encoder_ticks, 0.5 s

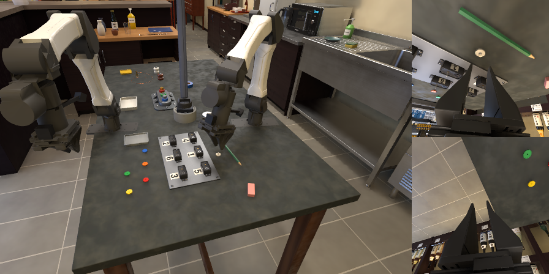R joints -1 17 81 78 90 -1, 380 -308 984, 6 0 -100, 1 100 0, 20. L joints 41 -3 126 38 87 -11, 274 113 893, 22 -26 -94, 79 61 1, 26. Camera 920 -6 1375, -82 9 -56, 10 100 2
2032,2244,2972,2936,3071,2041,20,2515,2010,3478,2483,3037,1925,26

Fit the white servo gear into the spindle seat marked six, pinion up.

2032,2244,2972,2936,3071,2041,20,2520,2059,3422,2546,3049,1930,26
